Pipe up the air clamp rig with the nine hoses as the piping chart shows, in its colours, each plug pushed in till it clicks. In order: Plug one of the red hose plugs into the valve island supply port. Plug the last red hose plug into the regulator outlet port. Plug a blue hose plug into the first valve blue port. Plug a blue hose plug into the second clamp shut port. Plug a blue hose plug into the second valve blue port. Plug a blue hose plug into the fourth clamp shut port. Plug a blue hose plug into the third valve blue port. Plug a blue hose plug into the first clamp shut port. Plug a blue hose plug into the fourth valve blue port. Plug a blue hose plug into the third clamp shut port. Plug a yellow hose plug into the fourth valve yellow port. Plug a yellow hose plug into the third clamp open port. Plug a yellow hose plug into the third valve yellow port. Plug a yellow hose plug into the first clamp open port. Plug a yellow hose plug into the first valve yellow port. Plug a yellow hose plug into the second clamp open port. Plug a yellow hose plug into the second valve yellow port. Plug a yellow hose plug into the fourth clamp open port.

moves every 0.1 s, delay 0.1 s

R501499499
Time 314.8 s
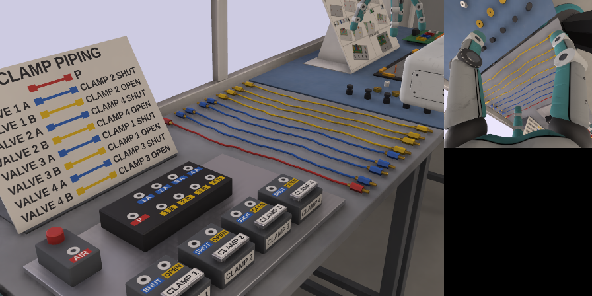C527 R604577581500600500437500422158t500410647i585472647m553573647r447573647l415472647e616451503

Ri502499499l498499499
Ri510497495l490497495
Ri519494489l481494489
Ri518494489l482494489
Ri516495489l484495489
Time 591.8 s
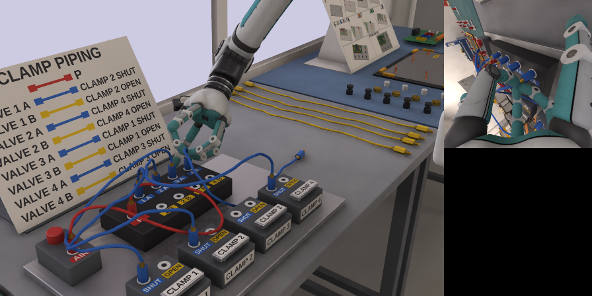C527 R480619476462561431592532477002t500491634i604466637m504508632r493506633l396466637e558506476

Rl499500499
hold
hold
R502502499
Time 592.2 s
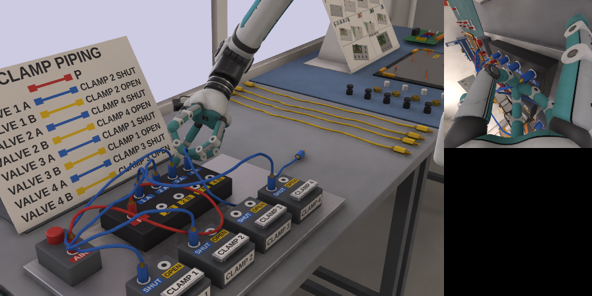C527 R480619476462561431592532477003t500491633i604466636m503508632r493506633l396466636e558506476

R502498499i501500500
R502497499t500502497i503499498m501499498r503500498l498499498
Rt500496498i506498495m504502499r500505499l494498496
Rt500493499i505498495m505505500r498507500l493498494
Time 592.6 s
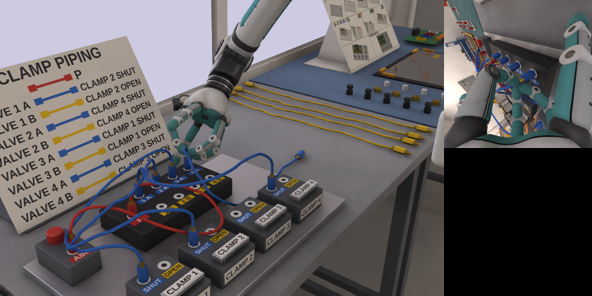C527 R480619476462561431592532477004t500490633i606466635m505509633r493506633l395466635e558505476

Rt500493500i508497493m505505500r497508500l494498495
R501499500t500495500r498505500l496499497
hold
R501499500t500499500
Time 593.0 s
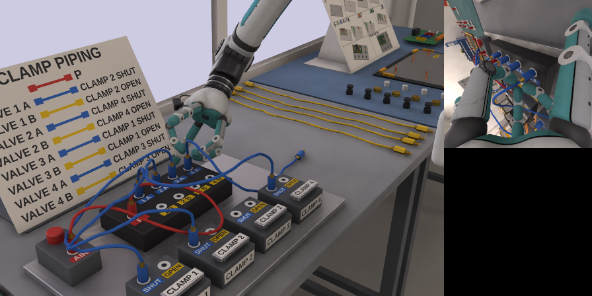C527 R480619476462561431592532477018t500483633i611464631m509514632r490514632l387463629e558505476

Rt500501500i502500498
hold
hold
hold
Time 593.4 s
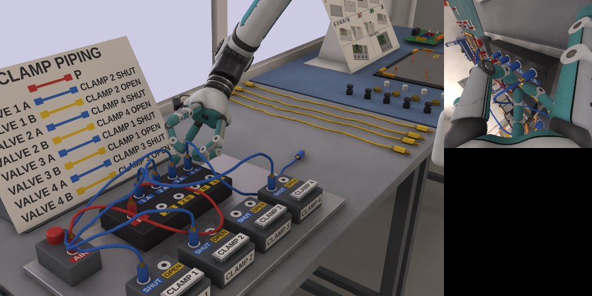C527 R480619476462561431592532477018t500483633i611464631m510514632r490514632l387463629e558505476

Ri503499497
hold
hold
R501493501504497497500m501499501
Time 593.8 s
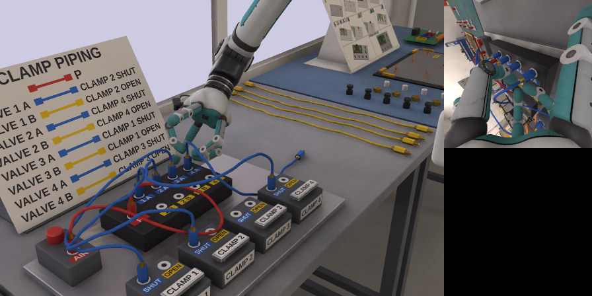C527 R480619476462561431592532477018t500483633i612464630m510514632r490514632l387463629e558505476

R501488502507494494500i502499498
R500488501507492492500
R501491500506491490500m499500500
R501491501506490489500i500500499
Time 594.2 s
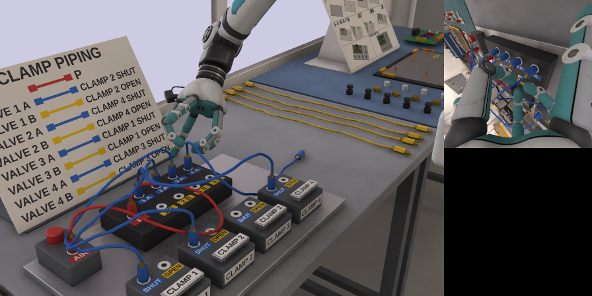C527 R481615477477572434597522491018t500483633i613463629m511513633r490514632l387463629e557502472

R501492501505489488500
R501494501505488486500
R501493500505488486500i503499497
R501486499506492492500i504499496
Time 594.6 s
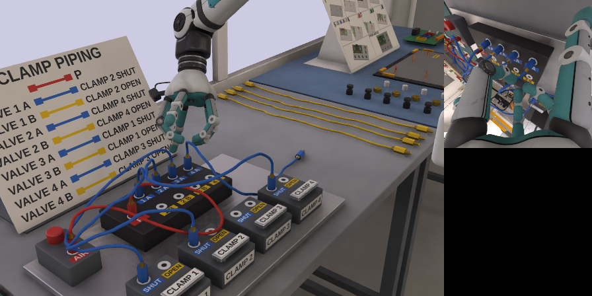C527 R481612477504579439600502509018t500483633i609465632m510514633r490514632l387463629e552508469

R501478498508496498500t500498500i504499496m501501499r499501500
R502466497511496501500t500495500i504499496m503504499r497504500
R502456494514495502500t500492500m505507500r495507500
R502451492520495503500t500491500m506508500r494508500
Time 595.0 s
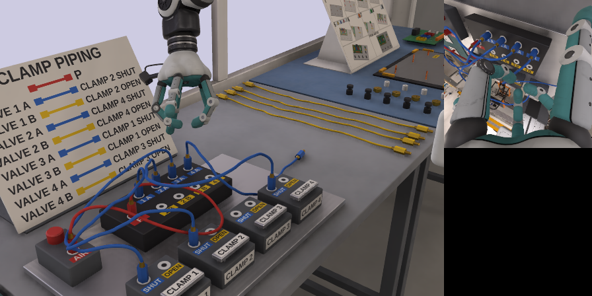C527 R482599476508588453599500516026t500479633i611464631m512517632r488517632l387463629e555493461

R503450492524495504500
R508449495525496505500
R515451500523498504500
R528466510517503503500
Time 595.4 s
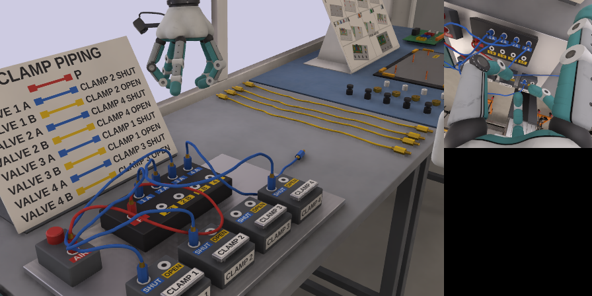C527 R485577475503599488598500521039t500472633i611464631m516522632r484523632l387463629e568470446

R540484520510508501500t500503500i502499498m499499500r501499500
R546497526505510500500t500506500m497496500r503496500
R546505526502510500500m495493500r505493500
R545512525501511500500t500504500m497496500r506492500
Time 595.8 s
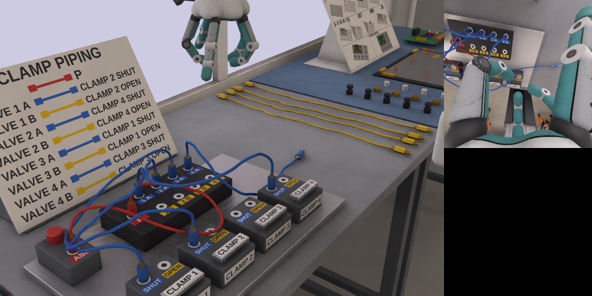C527 R503575486500600498600500507031t500477633i612464630m514519633r486520633l387463629e581461445

R544517524501511499500t500504500m497496500r503496500
R542523523501511499500t500504500i501500499m497496500r502496500
R539529522501511500500t500502500m499499500r500499500
R537532521501511500500t500502498i500500499m499498498r502497498l501500501
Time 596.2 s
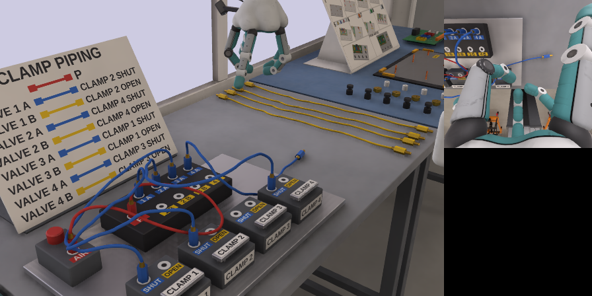C527 R521585496500600499599500490021t500481633i612464630m511515633r489514633l387463629e586460450

R536534519501511500500t500501500i501499499m499499500r501499500l501500500
R535536518501511499500t500502499m499498499r501499499
R532537518501511499500t500505498i500500499m497496498r503497498l503501502
R527541515501511500500t500508494i496501503m495493495r505494495l504501503
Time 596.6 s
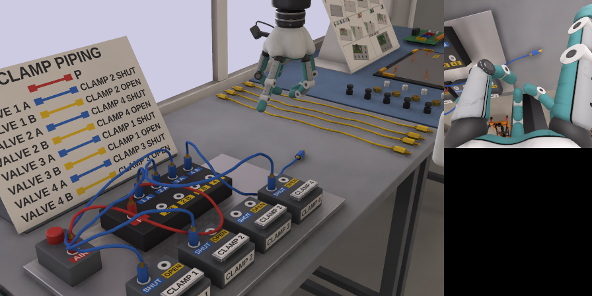C527 R535601505500600499596499473016t500484631i611464631m510513631r491513632l391465633e585463458

R521545511501511500500t500499501i502500498m500501501r499501501l496499496
R513547506501511500500l495499496
R506546502501510500500l494498495
R502536500501508500500l497499497
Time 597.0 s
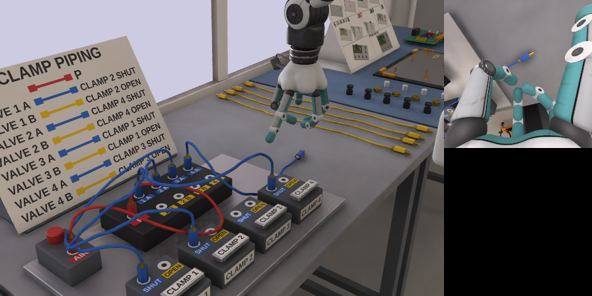C527 R541622508501600500590499457017t500483632i612464629m509513632r490513632l391465633e579474469

R501524500500505501500l496499496
R501514499500503501500l497499497
R501507500
R501503500
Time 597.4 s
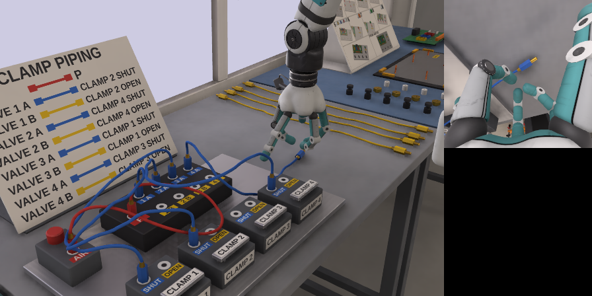C527 R541630508500600500588500452018t500483632i613464629m510514632r490514632l388464630e576479472

hold
hold
hold
R500506499
R499513498
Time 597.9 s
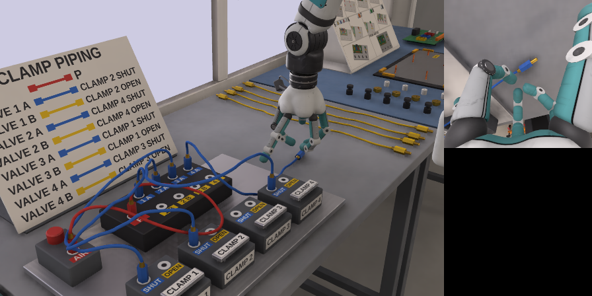C527 R541631508500600500588500452018t500483632i613464629m510514632r490514632l387464629e575480473

R499516497500499500500
R499515498
R500513498
R501511499
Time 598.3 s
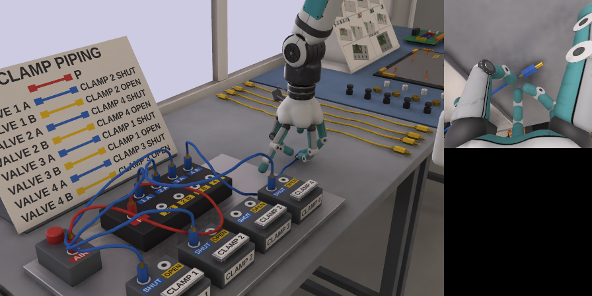C527 R540638507500600500588500453018t500483632i613464629m510514632r490514632l387464629e572485475

R502508499
R503506499501500500500
R502506498l503501503
R501505498t500501500m500499500r501499500
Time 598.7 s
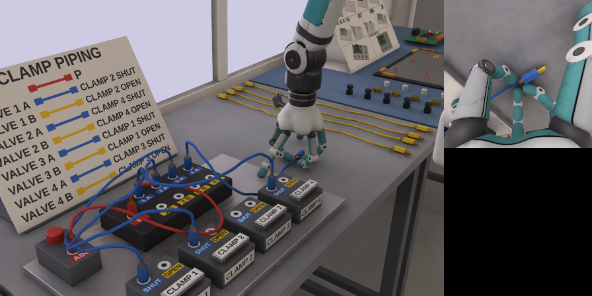C527 R541641507498600499588501453018t500483632i613464629m510514632r490514632l384462626e572486476

Rt500504500m498496500r503496500
R501504499l504501504
Rt500504501m498497501
Rt500504501m498497501r502497501l504501504
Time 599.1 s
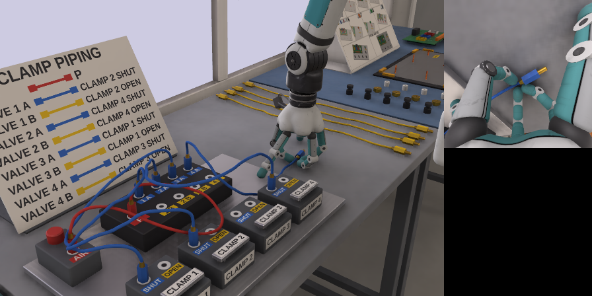C527 R541641507498600499588501453010t500487632i613464629m508511632r492510632l383462625e572486476

R502504498t500504501m498497501r502497501
Rt500505501m498497501r503497501
Rt500505500m500501500r503496500
Rt500500499r504496501
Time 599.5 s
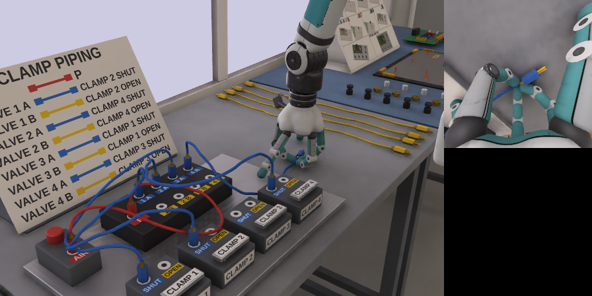C527 R541641507498600499588501453005t500491633i613464629m507509633r493508633l384462625e572486476

Rt500503498m498498498r502498498
Rt500507495i496501504m495494496r504495495l506502505
Rt500511492i494502505m493491493r506493493
R502504499t500511491m493490492r507492492
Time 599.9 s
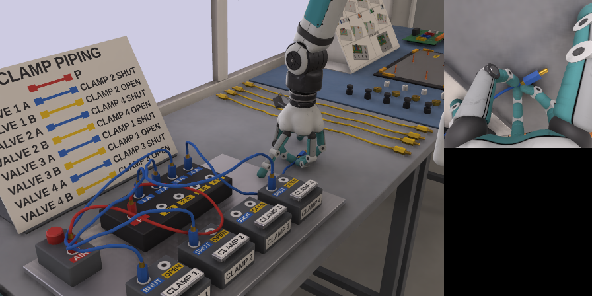C527 R541641507498600499588501453003t500491633i612464630m506509632r494507633l384462625e572486476

R502501499i494502505l507503507
R502497498i494502505m495492493
R502494498i494502505l507502507
R502491499i494502505l506502506
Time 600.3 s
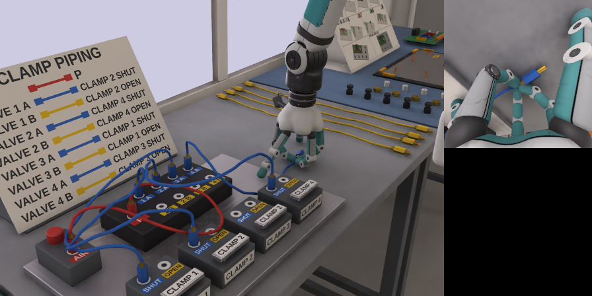C527 R540640507498600499588501453002t500492632i606466635m505507632r494507632l386463627e572485475

R502489500i494502504l506502505
R502488500t500507495i494502504m497495496r505494495l506502505
R501491500t500505497i493502504m498497498r503496497l506502505
R501494500i493502504l506502505
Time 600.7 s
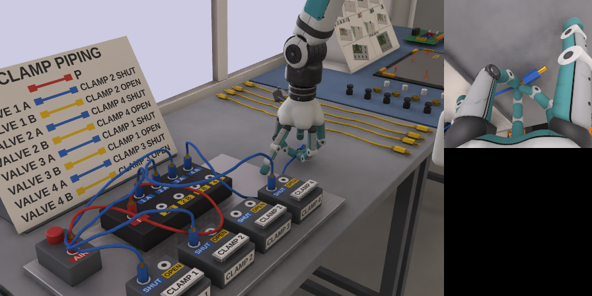C527 R541636507500600500588500453002t500492632i599468640m505507632r494507633l393465634e573482473

R501497500l506502504
R501498500i495502503r504496496l506502504
Ri496501502l506502504
Rm497496497l507502504
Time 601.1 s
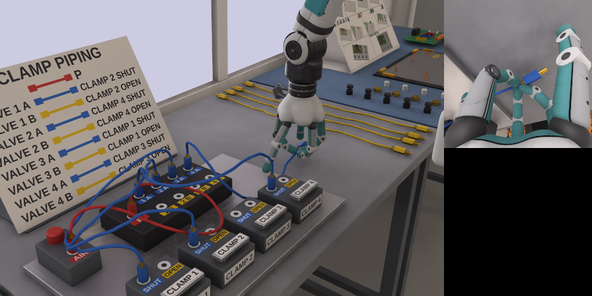C527 R541635507500600501588500453002t500492633i592470644m505508632r494507633l400467639e574481473

Rl507502504
Ri498500500l506502504
Rl506502503
hold
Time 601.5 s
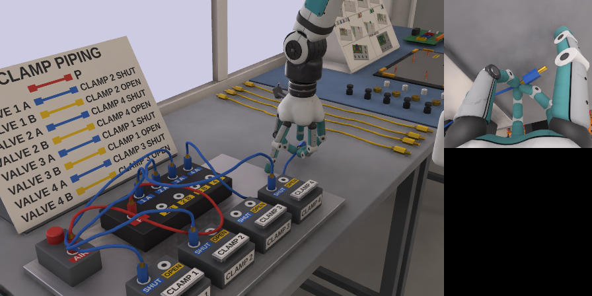C527 R541635507500600501588500453003t500492633i589471645m505508633r494508633l407470644e574481473

Rl501501500
Rl501501500
R500497499
R497487498499498500500
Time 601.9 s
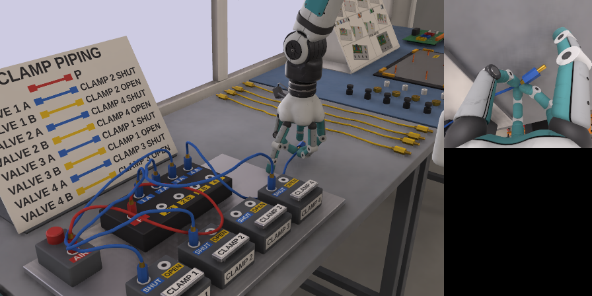C527 R541635507500600501588500453003t500492633i589471645m505508633r494508633l411471645e574481473

R492475496499497501500
R488461494498495501500
R485452492498494501500
R484448489497493501500t500506495m497496496
